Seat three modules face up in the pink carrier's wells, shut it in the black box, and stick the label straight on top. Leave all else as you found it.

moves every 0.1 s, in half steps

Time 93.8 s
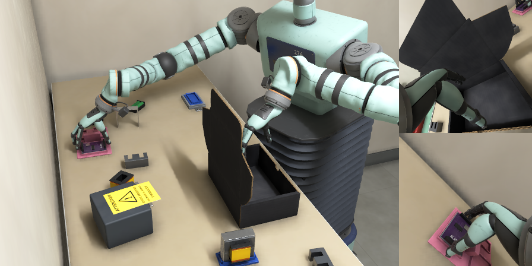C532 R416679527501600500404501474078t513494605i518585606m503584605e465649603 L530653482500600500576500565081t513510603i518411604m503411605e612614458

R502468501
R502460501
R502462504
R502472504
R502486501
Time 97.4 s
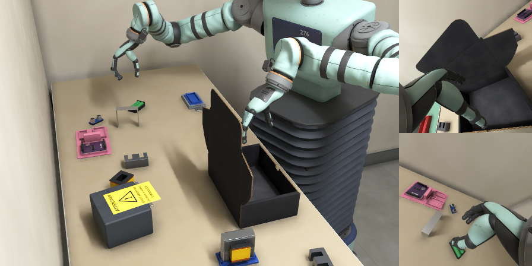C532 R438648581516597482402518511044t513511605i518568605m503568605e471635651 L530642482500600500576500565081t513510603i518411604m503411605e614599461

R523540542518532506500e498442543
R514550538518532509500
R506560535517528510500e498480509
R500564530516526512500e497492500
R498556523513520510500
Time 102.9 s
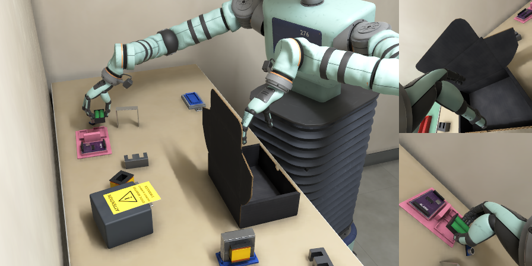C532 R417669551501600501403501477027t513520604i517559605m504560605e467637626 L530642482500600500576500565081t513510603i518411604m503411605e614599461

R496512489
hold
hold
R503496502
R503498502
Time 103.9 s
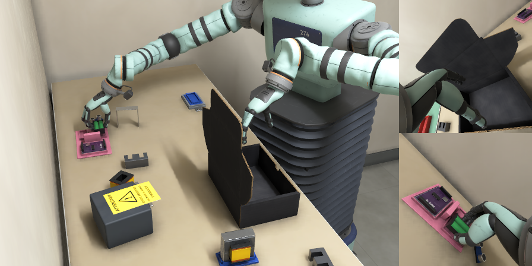C532 R416678550500600500404500474027t513520604i517559605m504560605e468640625 L530642482500600500576500565081t513510603i518411604m503411605e614599461

R503516502
R502508501
R502502501t500516496
hold
hold
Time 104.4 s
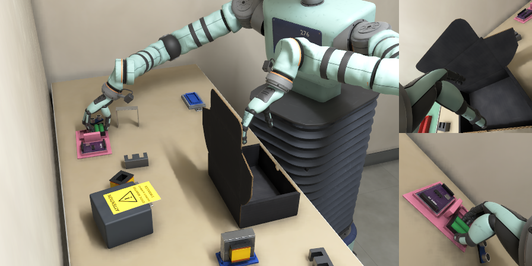C532 R416680550500600500404500474027t512520604i517559605m504560605e469641625 L530642482500600500576500565081t513510603i518411604m503411605e614599461

R502498501
hold
hold
R502500501
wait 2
R503498502
Rt501512497i500492498m500497499
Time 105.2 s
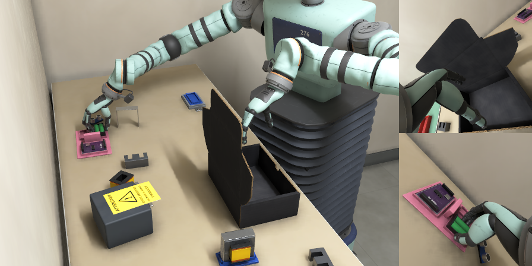C532 R416680550500600500404500474027t512520604i517559605m504560605e469641625 L530642482500600500576500565081t513510603i518411604m503411605e614599461

R502496501t500504500i500497500m500499500
Rt500499500i500501500m500501500
R502494501t500499500i500501500m500501500
R502492501t500498500i500502500m500502500
R500480503t500498500i500502500m500503500
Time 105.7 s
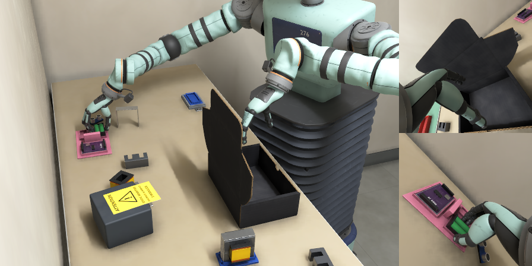C532 R416680550500600500404500474031t512518605i518561605m504562605e469641625 L530642482500600500576500565081t513510603i518411604m503411605e614599461

R502468504500502500500t500500499i500500499m500501500
R501460508500510500500t500499500i500499500m500499500
R499460514500518500500i500499500
R496472522500526500500
R495484526502532501500
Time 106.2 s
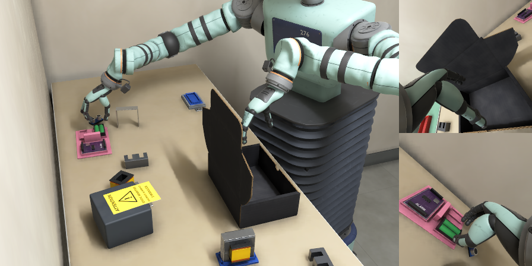C532 R415672553500600500401500486032t512516605i518561605m504562605e467638625 L530642482500600500576500565081t513510603i518411604m503411605e614599461

R496492529502536501500t500501500
R497494530500538500500m500500501
R497494530500538500500
R494494531500538500500e500498487
R494494531500538500500e498496486
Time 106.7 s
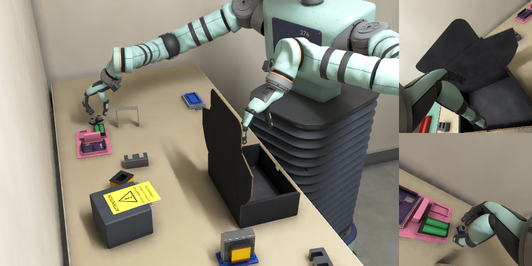C532 R414670561500600499402500521032t512517605i518561605m504562606e468639624 L530642482500600500576500565081t513510603i518411604m503411605e614599461

R494494531503538500500
R496494529503538500500
R496494529500538500500
R497494528500534500500
R498496526502532501500
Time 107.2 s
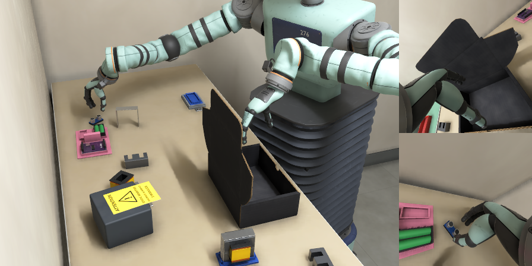C532 R412670569501600500416501554032t512517605i518561605m504562606e468640621 L530642482500600500576500565081t513510603i518411604m503411605e614599461

R498496519502524501500
R499496514500514500500
R501496508500508500500
hold
hold
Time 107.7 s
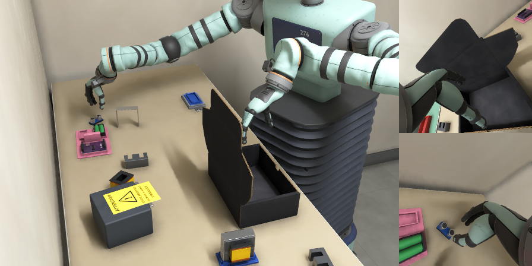C532 R411670572500600500424500565032t512517605i518561605m504562606e469640619 L530642482500600500576500565081t513510603i518411604m503411605e614599461

hold
hold
hold
R504494501
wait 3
R500512503
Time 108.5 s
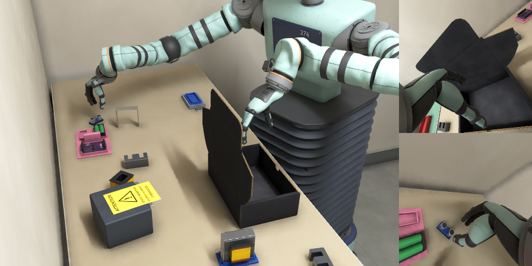C532 R411669572500600500424500565032t512517605i518561605m504562606e469640619 L530642482500600500576500565081t513510603i518411604m503411605e614599461

R500528503
R502538504
R500542503
R500532503499500502500
R503516502
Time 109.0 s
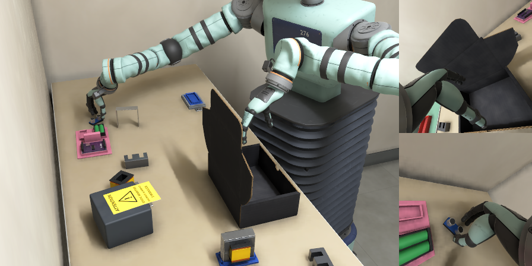C532 R411679572500600500424500565032t512517605i518561605m504562606e470643620 L530642482500600500576500565081t513510603i518411604m503411605e614599461

R503504502
hold
hold
Rt500503500i500498501m500497500
Rt500505500i500496501m500494500
Rt500505500i500495500
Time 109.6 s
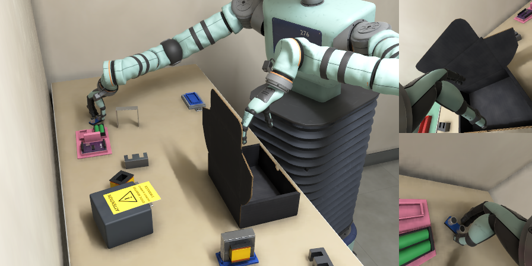C532 R411680572500600500424500565026t512520605i518559606m504558606e470643620 L530642482500600500576500565081t513510603i518411604m503411605e614599461

Rt500505500i500493500m500494500
Rt500505500i500493500m500494500
Rt500505500i500494500m500494500
Rt500505500i500493500m500494500
Rt500505500i500493500m500494500
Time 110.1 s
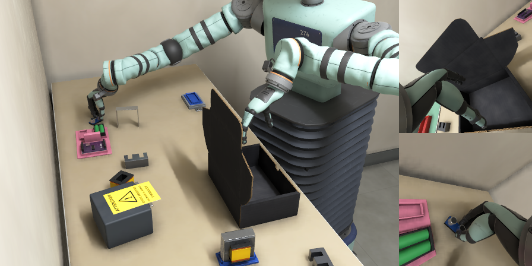C532 R411680572500600500424500565012t513526605i518550606m504550606e470643620 L530642482500600500576500565081t513510603i518411604m503411605e614599461

Rt500501500i500496500m500494500
Rt500505498i500496498m500498498
Rt501510497i500493497m500498498
Rt502516494i499491496m500497497
hold
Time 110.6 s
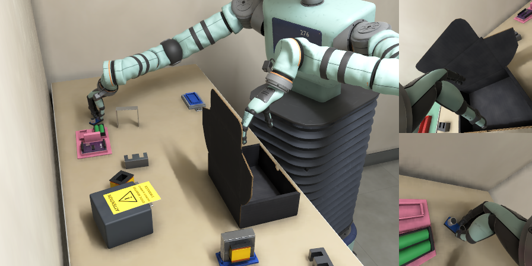C532 R411680572500600500424500565009t513527604i518548606m503548605e470643620 L530642482500600500576500565081t513510603i518411604m503411605e614599461

Rt502515495i499490496m500495498
hold
Rt501514496
hold
hold
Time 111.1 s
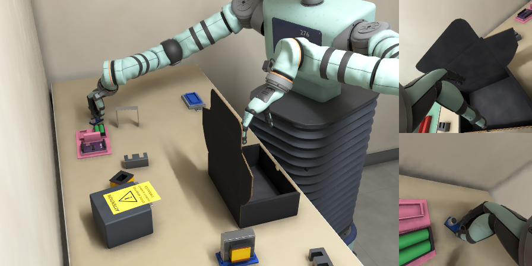C532 R411680572500600500424500565008t512528604i518548606m503548605e470643620 L530642482500600500576500565081t513510603i518411604m503411605e614599461

R503490500
R503480500
R501472496500496500500
R500466490500490500500
R498468483500480500500
